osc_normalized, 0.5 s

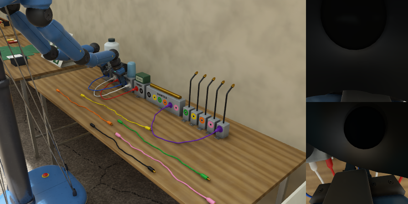R 666 4 59, 30 0 -95, 0 -100 0, 14. L 669 224 61, 34 0 -94, 0 -100 0, 14. Base. Camera -428 -1601 822, 59 69 -43, 76 -65 0

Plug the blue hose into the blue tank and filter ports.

[0.000, 0.000, 0.000, 0.001, 0.003, -0.012, 0.47, -0.003, -0.003, 0.000, 0.000, 0.000, 0.000, 0.41, -0.003, 0.000, 0.001]
